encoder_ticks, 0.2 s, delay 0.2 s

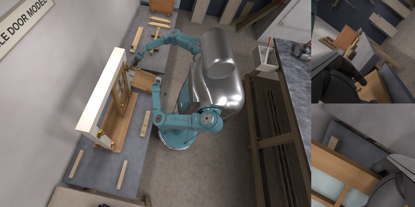R joints 60 58 -79 68 122 -37 91, 576 -336 95, 46 86 -22, 13 -31 -94, 46, tips 15 16 124, 21 77 125, 4 78 125. L joints 53 -5 -93 73 66 -20 -29, 318 -250 49, 10 -40 -91, 14 91 -38, 19, tips 16 -23 124, 15 -71 125, 6 -43 74. Torso joints 325. Base. Camera 365 484 1098, -4 -45 -89, -100 -6 7
2729,2705,1149,2816,3442,1625,3082,46,15,16,124,21,77,125,4,78,125,2655,1993,984,2879,2794,1817,1712,19,16,-23,124,15,-71,125,6,-43,74,325,0,0,2048

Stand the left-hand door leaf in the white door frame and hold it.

2635,2636,1276,2704,3595,1560,2870,46,15,17,124,21,77,125,4,77,125,2652,1996,973,2864,2820,1827,1687,46,18,5,124,15,-72,125,6,-43,75,325,0,0,2048
